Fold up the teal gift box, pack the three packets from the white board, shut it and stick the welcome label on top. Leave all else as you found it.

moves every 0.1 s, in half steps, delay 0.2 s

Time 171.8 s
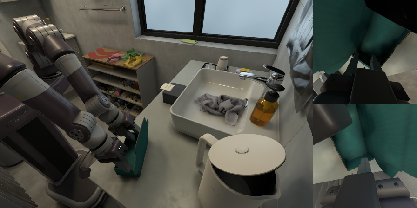C540 R464632315540591491589459481000e397526326 L467635352544589509410545499038e405536381

hold
hold
hold
hold
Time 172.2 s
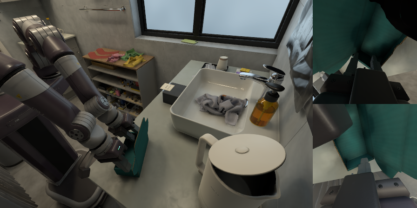C540 R463632315540591491589459481000e397526326 L467635352545589510411546499039e405537380

hold
hold
hold
hold
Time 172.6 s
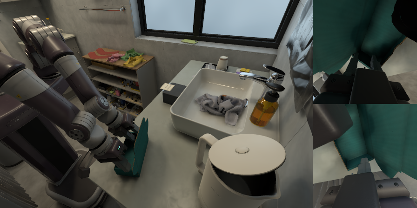C540 R463632315540591491589459481000e397526326 L467635352546588510411546499039e404537380

hold
L498518504499498508500
L497506501496498509500
L497498497490494509500
L497486492484488506500
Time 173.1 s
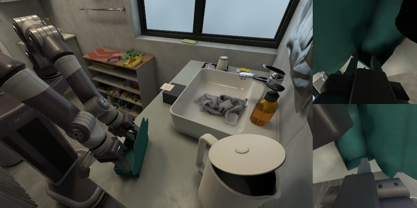C540 R463632315539592491590460481000e397525326 L467635352545589510411545499038e404536380

L499466488478486506500
L502452490474488504500
L502464495479494502500
hold
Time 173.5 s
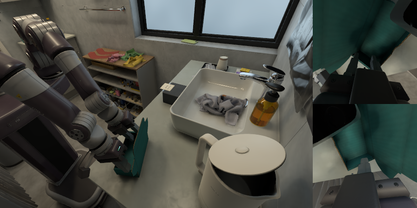C540 R463632315539592491590460481000e397525325 L467632350542591504410542489037e404533382

hold
hold
hold
hold
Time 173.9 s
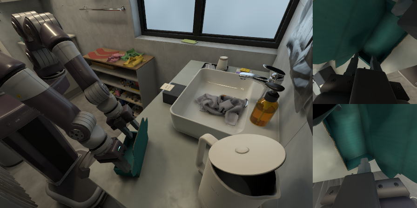C540 R463632315539592491590460481000e397525325 L467627350541591497410540483037e404529385

hold
L502502501
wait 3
R500502500 L500500504489468506500
R496484500 L499500508477436512497
R468456493502504501500 L497498512470420513500
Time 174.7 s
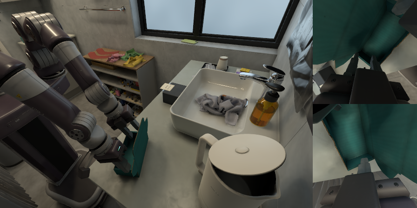C540 R463632315539592491590460481000e397525326 L467627350541591497410540483037e404529385

R432434485506514501510 L492496514470420513500
R403440482514534502507 L489494515470422513500
R390462482521554503508e467462490 L492498514470422513495e507508514
R385476484524564504500e448446488 L496500514470422513500
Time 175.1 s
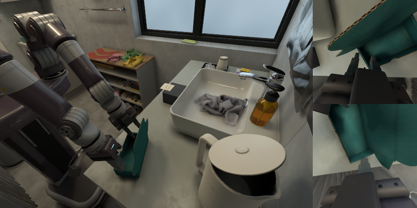C540 R455623312538592491588461474008e388512324 L467627352533594499434523429034e405529387

R384480486526568505504 L497500512473426512496
R382480485528568506500 L499498508482454507500
R383480483528566506500 L498498504492482503500
R383480483528566506500
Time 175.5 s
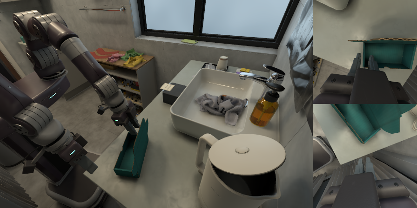C540 R432617308532594492567472432010e377502321 L466627354526597496480502402025e406529389

R381484483529566504505
R380484484527566503500
R380484484526566505503
R379484486527568508500e428478490
